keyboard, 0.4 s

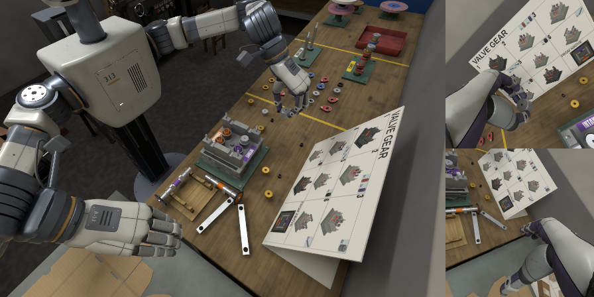R -170 405 112, 0 100 0, 100 0 6, 96, tips 15 -12 123, 21 106 124, 4 106 125, -13 107 122, -28 104 102. L 152 422 442, 1 100 0, -80 1 60, 20, tips 15 -29 125, 24 -64 125, 7 -64 125, -10 -42 57, -22 -41 53. Camera 657, -5 80 60, 100 6 0

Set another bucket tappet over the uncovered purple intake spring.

L> a76 f47 s19 x15
